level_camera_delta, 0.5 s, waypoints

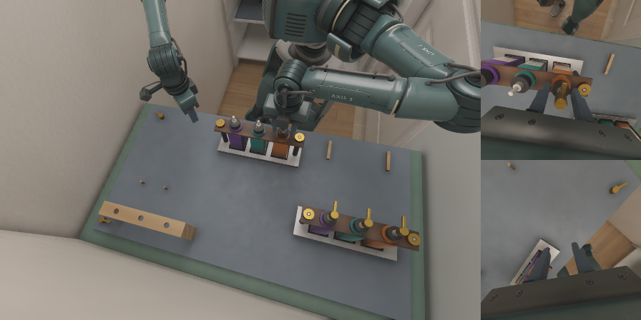R -212 603 426, 0 100 0, -57 0 82, 42. L 71 609 356, 0 100 0, 94 0 -33, 41. Base. Camera 783, -8 91 40, 100 9 0

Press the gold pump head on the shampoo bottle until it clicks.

R500500500 L500474500500488500500 B500500500
